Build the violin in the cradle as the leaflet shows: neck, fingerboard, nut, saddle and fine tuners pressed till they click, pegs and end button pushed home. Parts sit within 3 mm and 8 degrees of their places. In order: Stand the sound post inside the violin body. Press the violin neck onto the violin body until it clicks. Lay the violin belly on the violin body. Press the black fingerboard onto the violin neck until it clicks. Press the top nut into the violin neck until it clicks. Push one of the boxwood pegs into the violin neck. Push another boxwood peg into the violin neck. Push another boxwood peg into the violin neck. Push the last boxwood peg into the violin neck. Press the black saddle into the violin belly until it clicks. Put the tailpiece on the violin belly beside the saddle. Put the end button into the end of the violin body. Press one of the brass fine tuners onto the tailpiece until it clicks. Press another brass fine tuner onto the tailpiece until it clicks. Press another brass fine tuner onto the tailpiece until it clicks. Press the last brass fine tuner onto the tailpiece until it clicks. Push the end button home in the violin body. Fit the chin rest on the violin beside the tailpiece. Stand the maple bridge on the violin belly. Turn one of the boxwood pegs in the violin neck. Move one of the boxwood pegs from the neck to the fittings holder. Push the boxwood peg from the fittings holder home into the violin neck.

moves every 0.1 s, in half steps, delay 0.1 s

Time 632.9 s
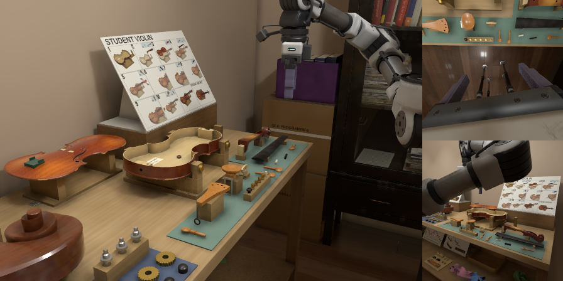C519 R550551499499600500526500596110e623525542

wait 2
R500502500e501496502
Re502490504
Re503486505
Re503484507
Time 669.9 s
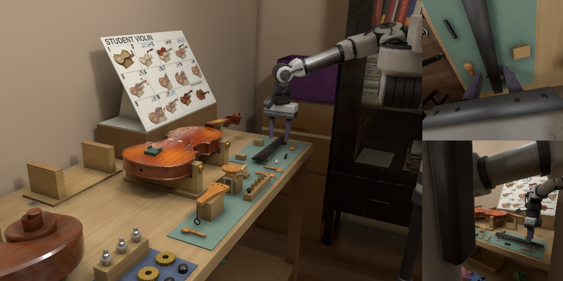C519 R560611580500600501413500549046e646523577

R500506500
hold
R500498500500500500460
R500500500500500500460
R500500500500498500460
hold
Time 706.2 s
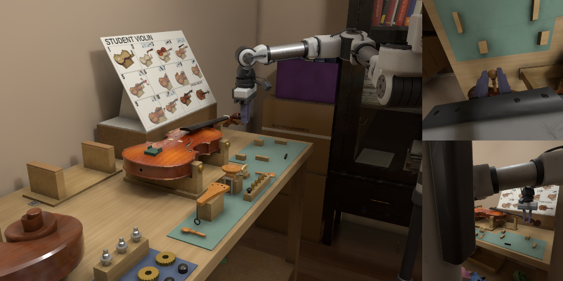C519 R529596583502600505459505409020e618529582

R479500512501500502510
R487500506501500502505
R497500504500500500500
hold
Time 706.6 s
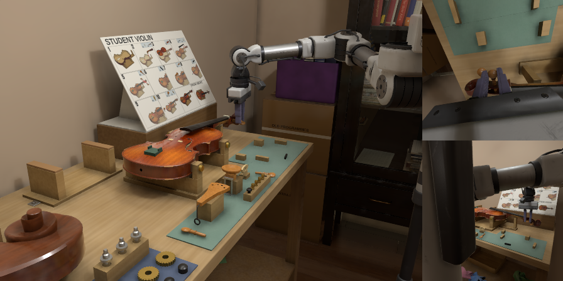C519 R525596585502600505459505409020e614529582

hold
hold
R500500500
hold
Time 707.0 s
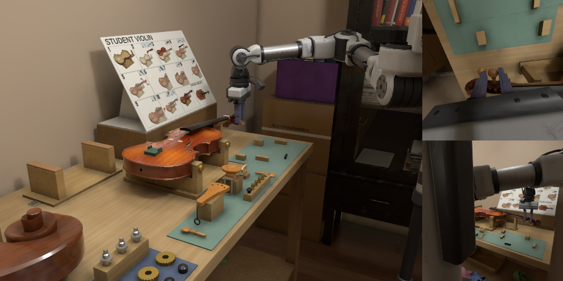C519 R525596586502600505459505409025e614529581

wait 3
R500484496
R503468488500500500503
R512470459502498499500
R519486427e517488499
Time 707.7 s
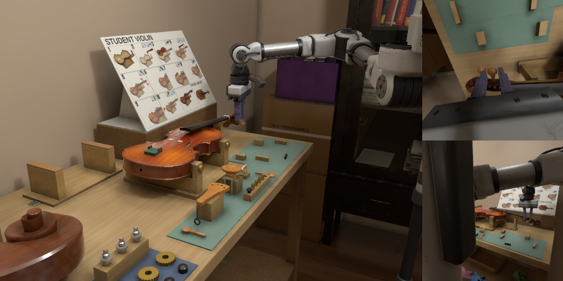C519 R525592584502600505459505409025e614528581

R522502410502498499500
R524512405502498499500
R525520404502498499500
R524524405502498499500
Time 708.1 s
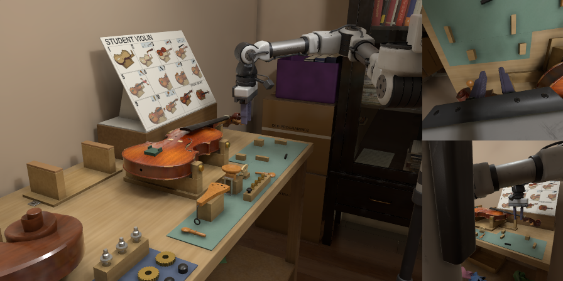C519 R530592567502600507460507408028e617525581

R524528405501498497500
R524528405501496497500
R524530405502496499500
R523530407502498499500
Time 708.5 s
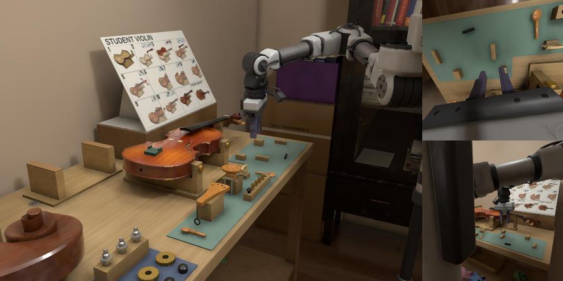C519 R535598546503600509462509408028e613524580

R523532407502498499500
R523532407502498499500e445516495
R522528415502498499500e440514491
R519524427501498497500e441512488
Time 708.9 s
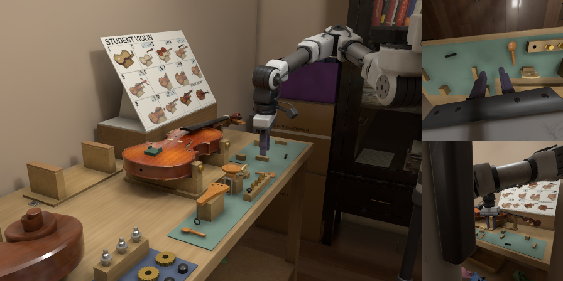C519 R540604526503599511464511407028e603526579

R515518447
R510512464
hold
R500502496
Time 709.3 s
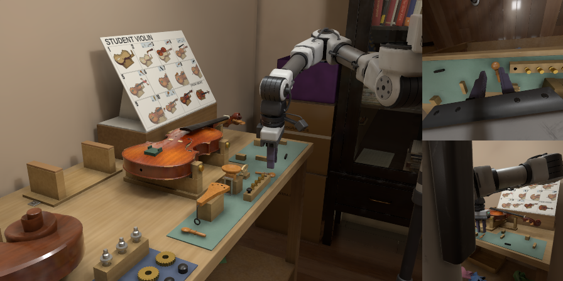C519 R543609513504599512465512407028e593528577

hold
hold
R500516500
R500534500
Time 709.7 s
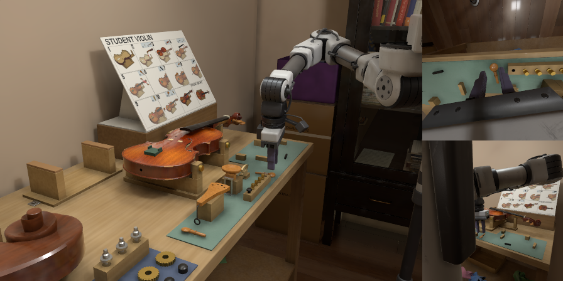C519 R543609513504599511465512407028e593528577

R499538498
R500532500
R500518500
hold
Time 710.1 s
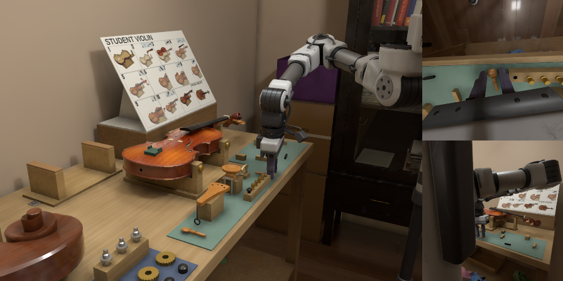C519 R543617513504599512465512407028e591532577

hold
R500502500500498500473
hold
hold
hold
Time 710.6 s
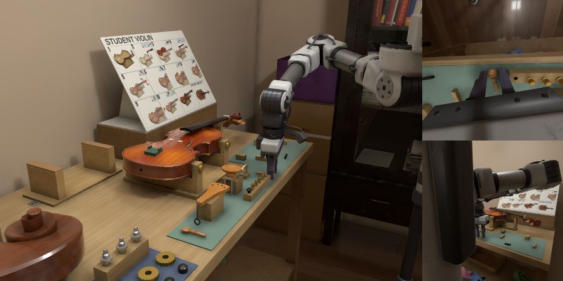C519 R543617513504599511465512407022e591532577

R500500500
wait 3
R500482500500496500500
R498460501498490501500
R496432506498474501500
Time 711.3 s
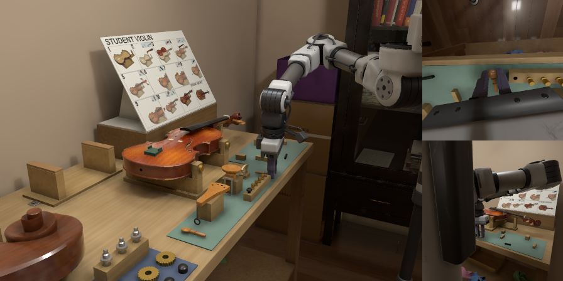C519 R543615513504599511467512407020e591531577

R494412512498456501500
R491402518498446501500
R487402524497442499500
R481404535497438499500e547486506
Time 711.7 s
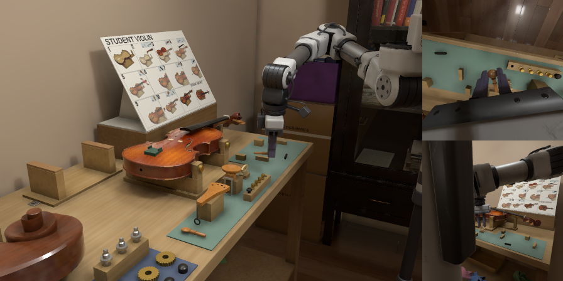C519 R542598515500599511494510401020e599522577

R478406543497438499500
R474412552497438499500
R469420561496438497500
R466428569496438497500
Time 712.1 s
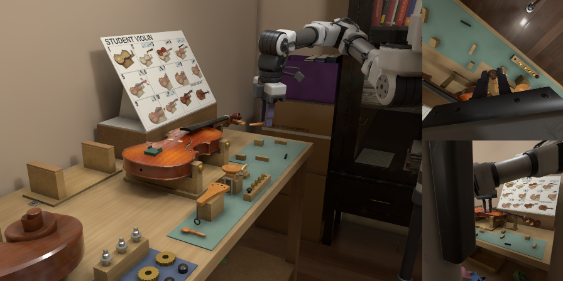C519 R538577524496600508539509408020e608520579

R463436577497438499500
R462444582499438498500
R460454588499440498500e497498499
R457466591499440498500e496486495
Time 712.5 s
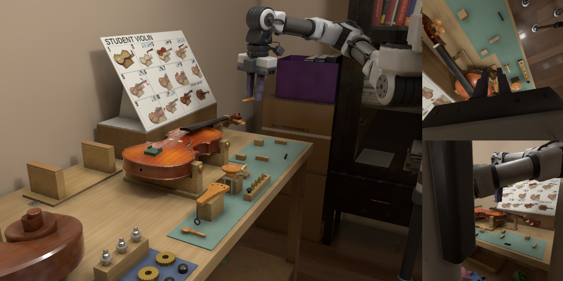C519 R530563540495600503576506435020e611523580

R458476593499438498500e486500498
R456488594501438497500e480498496
R457502596501438497500e475492494
R457512596501438497500e470504497
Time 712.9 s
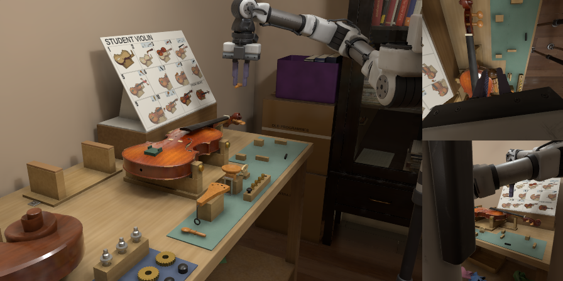C519 R521557559497600500597503475020e608522579

R459524595502438499500e462522500
R459542592502438499500e462532500
R463554586502438499500
R466566578504438498500
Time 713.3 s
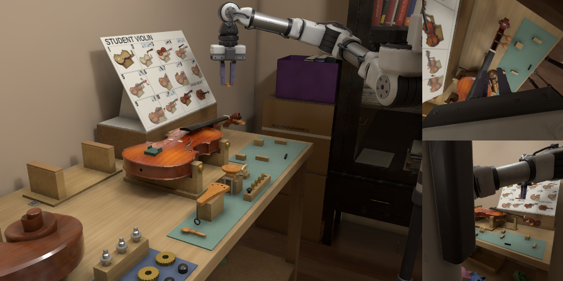C519 R512562580499600499598502521020e600525578

R471576569504438498500
R475586560504438498500
R480592551504440498500
R485592538504444498500
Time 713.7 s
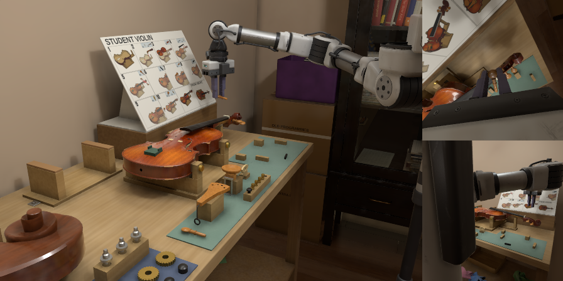C519 R506577595501600500578500563020e593534578

R490586527504450498500
R494566516503462501500
R497542508501476502500
R499520503500488500500
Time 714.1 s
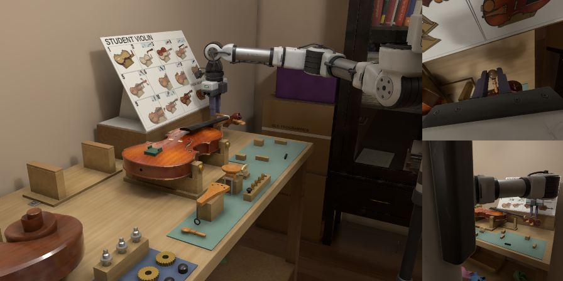C519 R503595601502600502551498586020e590542578

R500506500
hold
hold
R507500497502500499500
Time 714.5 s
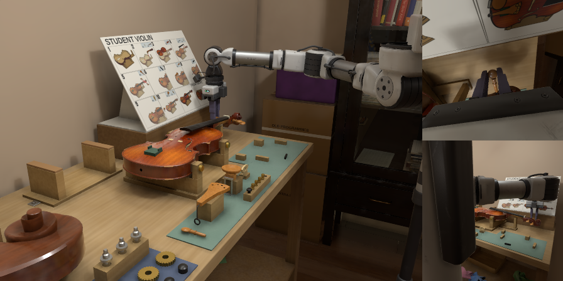C519 R503597602501600502546498589020e590543578

R512500492504500498500
R512500492
R509500496
hold
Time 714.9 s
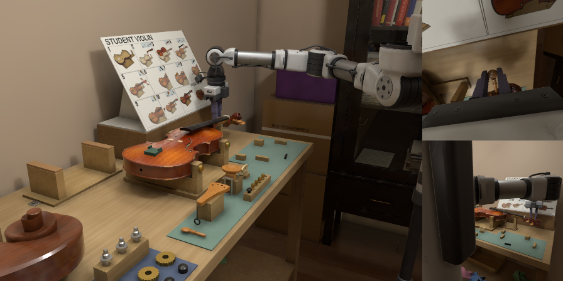C519 R505597600502600504546496589020e592543578

R502500499
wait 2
R510500493
R523500487
R526500485
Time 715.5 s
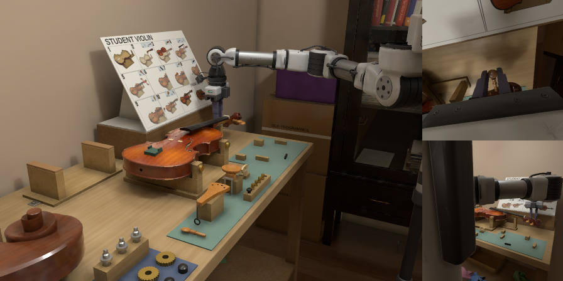C519 R506598600502600504546496589020e594543579

R521500488500500500510
R512502492500500500505
hold
hold
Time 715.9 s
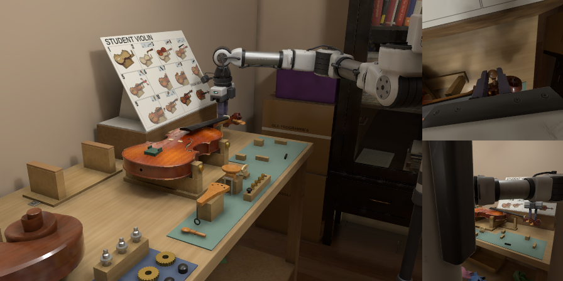C519 R510597598501600504546495589020e599543581

hold
R500500500
hold
hold
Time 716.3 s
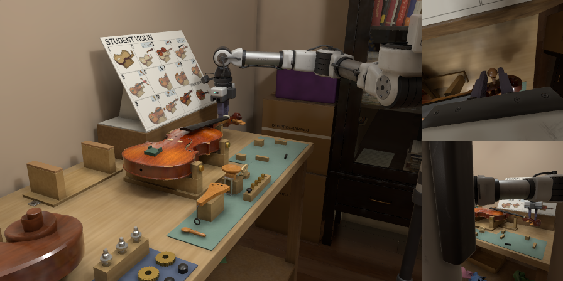C519 R511598597502600504546496589025e599543581

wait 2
R498480496
R498458487500500500497
R494444459
R489440430
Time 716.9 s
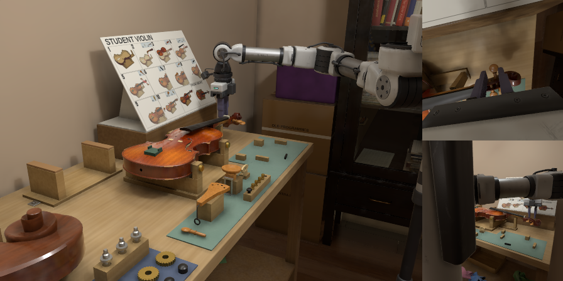C519 R511592595502600504546496589025e599541580

R486446409
R484454401497502499500
R484462397
R482466396
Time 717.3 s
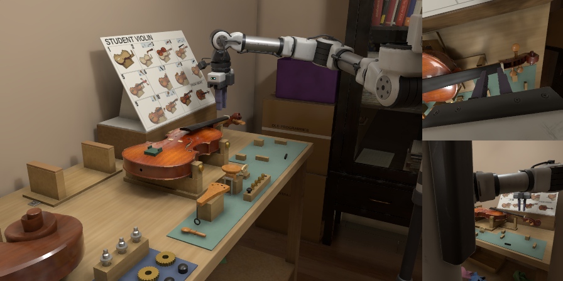C519 R508581575502600503547496588022e597534579

R483472393
R484476392498500501500
R483480393
R482482391e453492480
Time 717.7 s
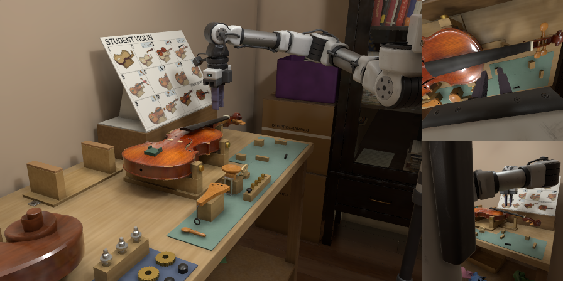C519 R504575552501600503547497588022e590530576

R482484391500502500500e450496477
R484488390e447490472
R484492390498500501500
R484494390498500501500
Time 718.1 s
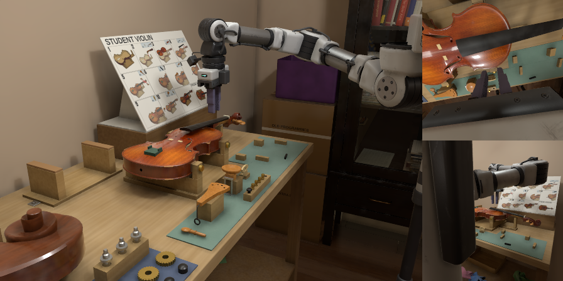C519 R501572528501600503547497588022e579528571

R481496390
R481500390
R482504391
R482508391498502501500
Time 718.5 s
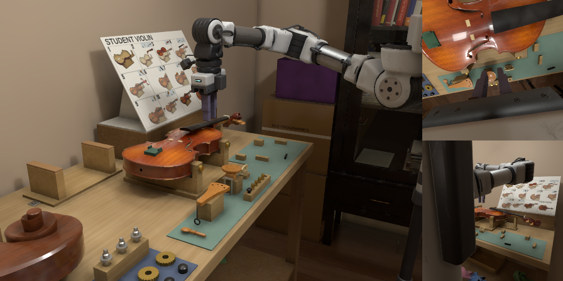C519 R497571504501600503547497588022e566526562

R482512391
R484516390
R484522392
R483528393498500501500
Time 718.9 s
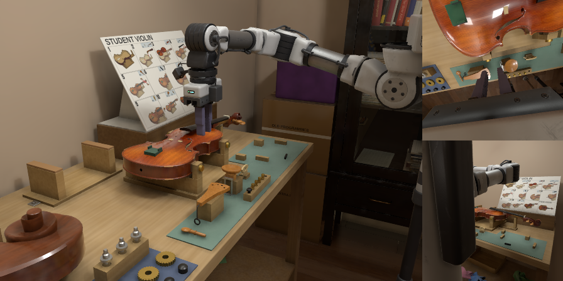C519 R493574480501600502548498587022e553526549

R482534396
R483540398
R484548401499502503500
R484556406
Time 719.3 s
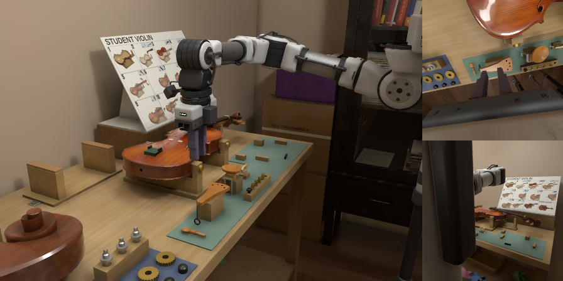C519 R490582458501600501549498587022e542528533

R486566414
R487574422498500501500
R492580435
R492578451
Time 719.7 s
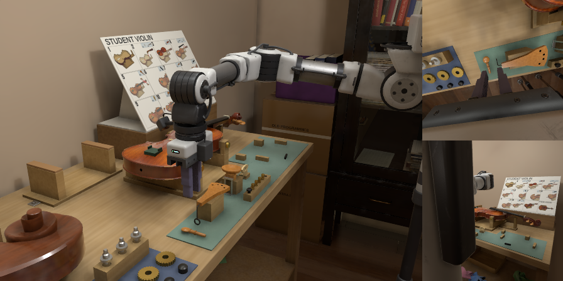C519 R487597439500600501549499587022e535535518

R494562468
R496542482
R499518494
hold
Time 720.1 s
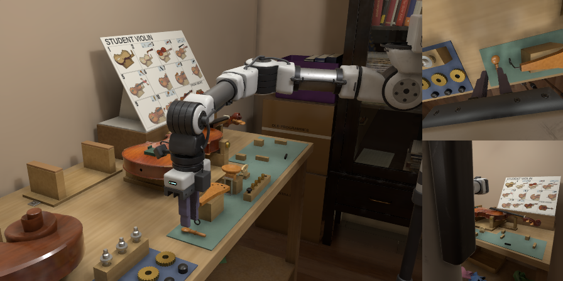C519 R486609433500600501549499587022e532542510

R500500500
hold
R500502500
R504508505
R509518509498500501500
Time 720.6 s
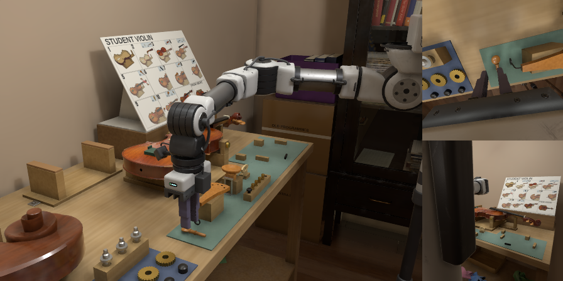C519 R486609433500600501549500587022e532543510

R510526511
R508530512
R505526506
R503520501
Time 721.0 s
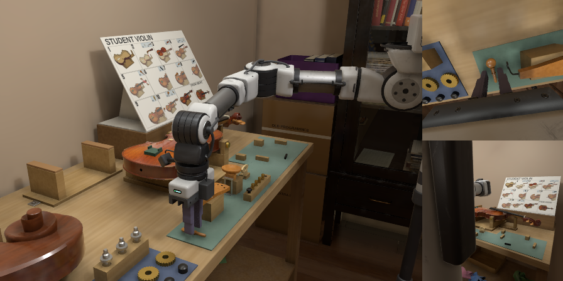C519 R488615435499600500549500587022e533545513

hold
hold
R500500500500500500478
hold
hold
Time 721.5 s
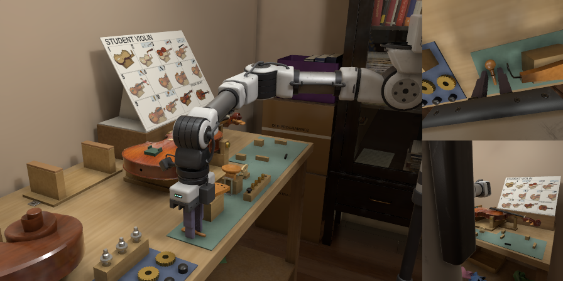C519 R488617435500600500549500587022e533547513

hold
hold
hold
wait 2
R501480502
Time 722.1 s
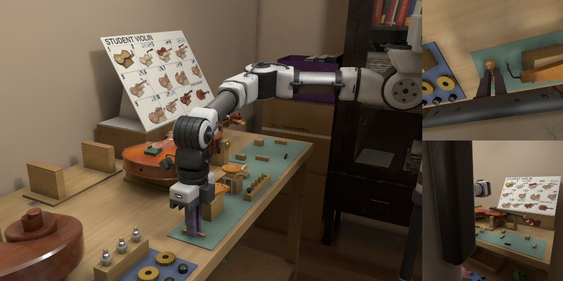C519 R488617435500600500549500587009e533547513

R500458504
R501430511502500499500
R501410517504500498500
R502400532505500497500
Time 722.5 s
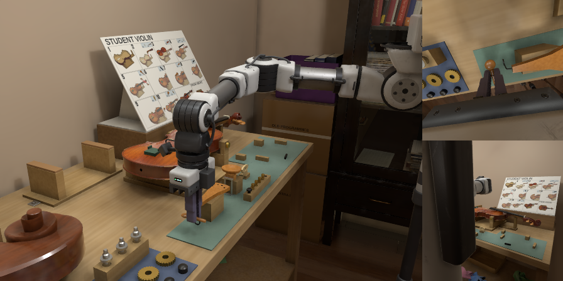C519 R488606437500600501549500587009e533542515

R504404547
R507410561503500496500
R507418572505500496500
R507428581505500497500
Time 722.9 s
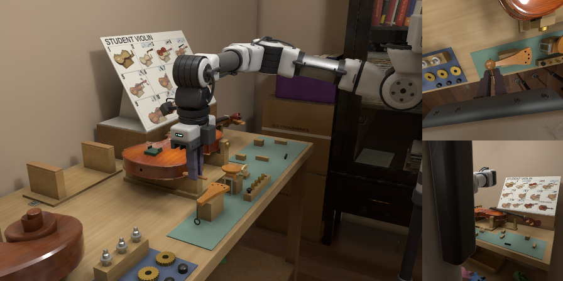C519 R489585448501600503549497587009e537531521

R508436587505500497500
R508446596
R509452600505500496500
R510460601505500496500
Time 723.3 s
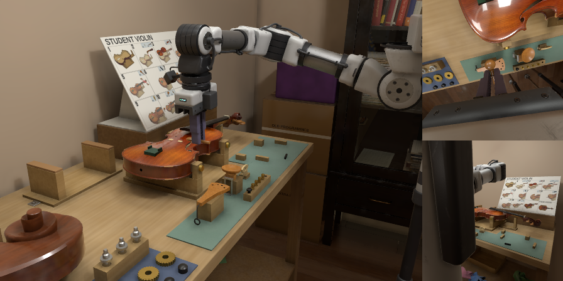C519 R491572468503600506549494587009e544523533

R509466604505500497500
R508472607504500498500
R511478608504500498500
R511484608505500497500
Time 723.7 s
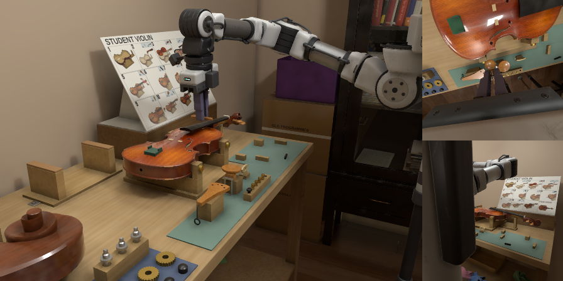C519 R493565490504600509549490587009e553520546

R511486608505500497500
R509492608505500496500
R510496610
R510502610504500498500
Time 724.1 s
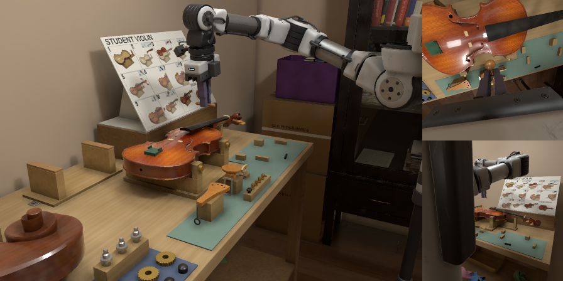C519 R495562514507599512548486586009e563519557

R512506609505500497500e550484532
R512510609505500497500e548480526
R511512608504500498500e543494526
R513520607504500498500
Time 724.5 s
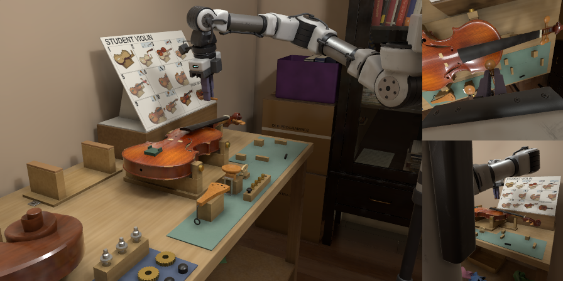C519 R497564538508599515548483586009e574517564

R513526607505500497500
R512530605
R512536600504500498500
R512542600505500497500
